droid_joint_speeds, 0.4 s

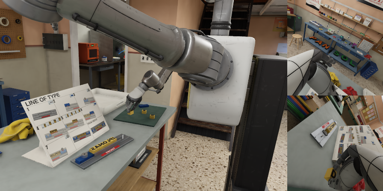R joints 70 87 -118 121 -18 -9 60, 504 -318 107, 35 -15 -93, 34 94 -2, 13, tips 15 30 134, 18 70 135, 7 48 68, -11 47 60. L joints 97 72 -51 117 -107 78 -49, 583 99 588, 43 -70 -57, -80 -59 11, 104, tips 9 10 133, 25 -112 135, 6 -113 135, -11 -113 131. Torso joints 837. Base. Camera 59 791 542, 30 -91 -27, -94 -33 4

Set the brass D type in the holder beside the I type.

[0.47, -0.35, -0.36, -0.17, -0.10, 0.61, -0.34, 1.00, 0.000, 0.002, -0.002, 0.000, -0.002, -0.002, 0.000, 0.000, 0.000, 0.000, 0.000, 0.000, 0.00, 0.00, 0.00, 0.00, 0.00, 0.00, 0.00, 0.00, 0.000, 0.000, 0.000, 0.000, 0.000, 0.000, 0.000, 0.000, 0.000, 0.000, 0.000, 0.000, 0.000, 0.000, 0.000, 0.000]
